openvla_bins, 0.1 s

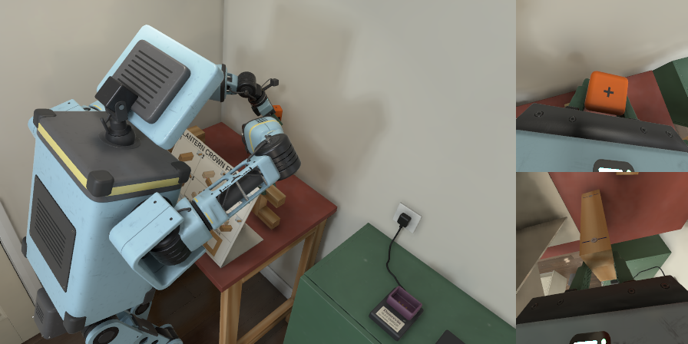R 35 57 1351, 22 91 34, 74 -38 55, 37. L 75 -204 1525, 56 51 65, 26 64 -72, 42. Base. Camera 1072, 8 -76 -65

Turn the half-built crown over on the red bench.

127 128 129 126 129 126 64 128 128 128 128 128 128 74 128 128 128
